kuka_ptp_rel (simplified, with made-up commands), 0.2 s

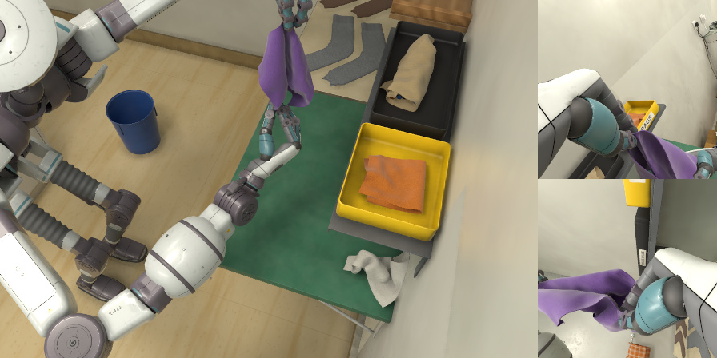R joints 107 32 -77 103 66 19 120, 734 170 1128, -33 79 52, 92 39 1, 0, tips 19 48 154, 26 63 155, 6 63 155. L joints 146 53 -63 91 106 -73 3, 747 207 1352, 24 -29 -93, -66 65 -37, 0, tips 21 -49 154, 29 -63 155, 6 -59 154. Torso joints 284. Base. Camera 962 -535 1918, -19 53 -83, 95 32 -1

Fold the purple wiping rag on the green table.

R: PTP_REL {A1 0.81, A2 1.65, A3 0.79, A4 1.54, A5 -0.06, A6 -4.50, A7 -2.34}
L: PTP_REL {A1 -0.90, A2 0.75, A3 0.29, A4 -0.32, A5 1.31, A6 -0.16, A7 0.84}
